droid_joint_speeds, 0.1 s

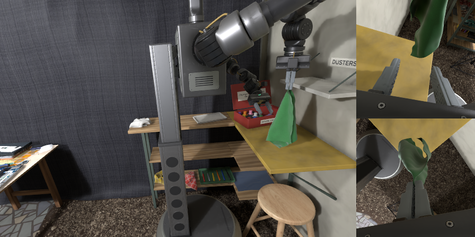R joints 120 25 -105 132 -70 19 137, 395 -161 366, 0 0 -100, 87 -50 0, 2. L joints 63 43 -98 117 -19 -3 57, 409 37 188, 4 -86 -52, -100 -5 0, 50. Torso joints 836. Base. Camera -72 -891 548, 0 93 -36, 100 -4 -8

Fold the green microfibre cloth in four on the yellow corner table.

[0.02, 0.02, 0.03, 0.09, 0.00, 0.00, 0.42, 0.99, -0.07, 0.00, 0.04, 0.07, 0.08, -0.15, 0.03, 0.54, 0.000, 0.000, 0.000, 0.00]
